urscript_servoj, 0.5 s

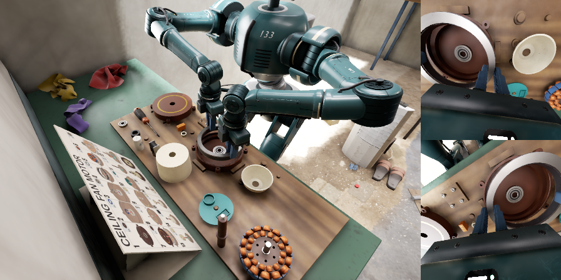R joints 102 5 -103 100 -80 76 -74, 364 57 922, 0 0 -100, 25 97 0, 15. L joints 106 51 -110 118 -85 78 -130, 401 201 920, 1 -1 -100, 25 97 -1, 15. Torso joints 360. Base. Camera 775 545 1485, -45 -54 -71, -76 65 -1
servoj([1.7837, 0.0909, -1.7977, 1.7419, -1.3925, 1.3301, -1.2840]) # right
rq_move(220) # right
servoj([1.8489, 0.8928, -1.9251, 2.0540, -1.4815, 1.3596, -2.2701]) # left
rq_move(220) # left
set_torso([0.360])
set_base([0.000, 0.000, 0.0000])

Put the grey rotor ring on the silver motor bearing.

servoj([1.7503, 0.0894, -1.8266, 1.7380, -1.4275, 1.3024, -1.2850]) # right
rq_move(242) # right
servoj([1.8052, 0.8821, -1.9428, 2.0469, -1.5292, 1.3250, -2.2573]) # left
rq_move(239) # left
